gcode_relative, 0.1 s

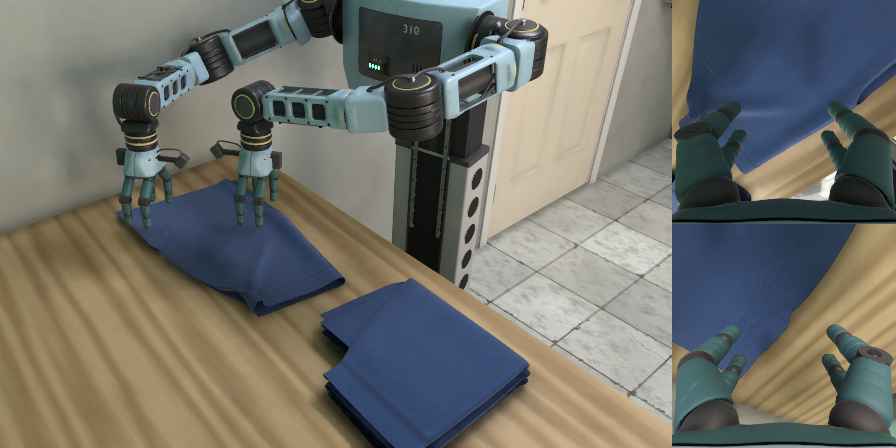R 572 -286 98, 10 2 -99, 87 48 10, 89, tips 19 -53 131, 19 53 131, -19 53 131, -19 -53 131. L 434 -117 98, 8 -1 -100, -89 -46 -7, 90, tips 19 53 131, 19 -53 131, -19 -52 131, -19 52 131. Base. Camera 1176 672 778, -65 -51 -56, -62 79 -1

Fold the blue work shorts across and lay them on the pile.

T1 G91 G1 X-1.5 Y3.5 Z-2.7 A-0.7 B0.5 C3.4 S89.4
T2 G91 G1 X-8.6 Y-5.2 Z-4.1 A0.0 B0.2 C3.2 S89.9
